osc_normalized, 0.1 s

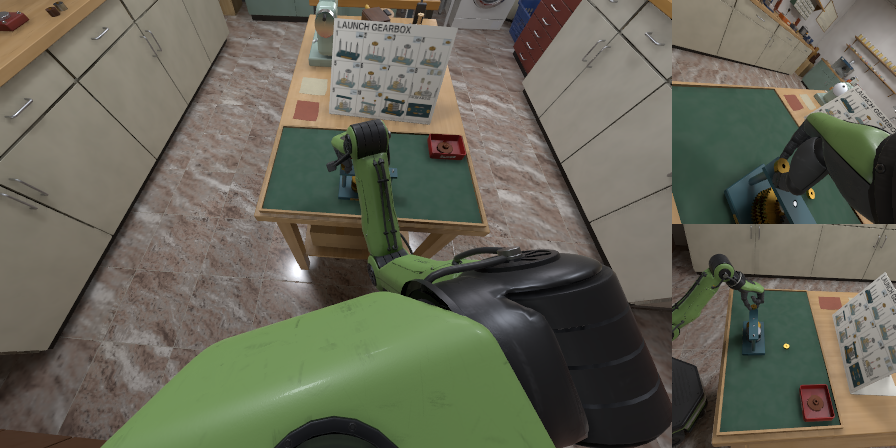R 536 -171 128, 4 -12 -99, 99 13 3, 9, tips 14 30 124, 15 63 126, 6 44 72, -10 40 63. Base. Camera 111 -18 639, 43 -13 -89, -29 -96 0

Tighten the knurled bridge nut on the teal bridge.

[-0.001, -0.004, 0.000, 0.188, -0.028, -0.264, 1.00, 0.000, -0.007, 0.002, -0.001, 0.008, 0.002, 0.000, 0.000, -0.007, 0.000, 0.000, -0.007, 0.000, 0.000, 0.000]
